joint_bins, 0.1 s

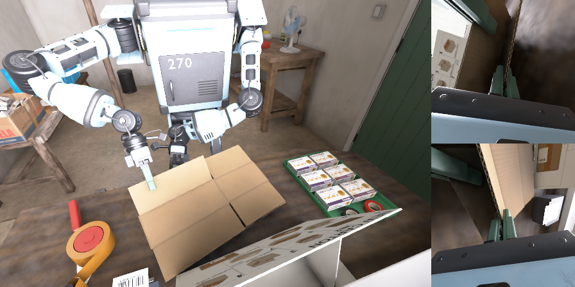R joints 91 50 -110 114 36 -49 -20, 490 -199 118, 55 19 -81, 77 25 58, 3. L joints 60 -5 -106 77 -24 -79 27, 454 -136 73, 93 -18 -31, -34 -16 -93, 3. Torso joints 503. Base. Camera 944 -89 586, -79 16 -59, 22 98 -2

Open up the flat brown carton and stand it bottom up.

129 129 129 131 131 125 130 1 131 129 126 133 131 126 129 0 128 128 128 128
